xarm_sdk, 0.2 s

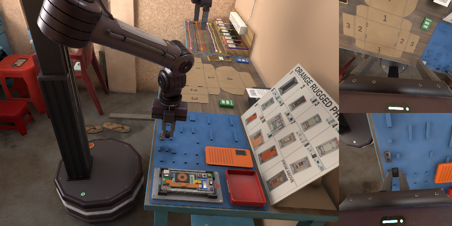R 322 -402 65, 0 1 -100, 97 -23 0, 16. L 511 16 315, 0 0 -100, 0 -100 0, 110. Base. Camera 200 -1003 607, 16 78 -60, 99 -16 6
right.set_servo_cartesian([322.0, -402.5, 64.7, -179.8, -0.3, 76.7])
right.set_gripper_position(120)
left.set_servo_cartesian([511.0, 15.7, 314.5, -179.9, 0.1, 0.0])
left.set_gripper_position(850)
base.move(0.0, 0.0, 0.0)

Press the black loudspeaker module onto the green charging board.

right.set_servo_cartesian([310.9, -467.1, 64.5, -180.0, 0.1, 77.6])
right.set_gripper_position(0)
left.set_servo_cartesian([511.7, 16.3, 314.1, -179.9, 0.1, 0.0])
base.move(0.0, 0.1, 0.0)
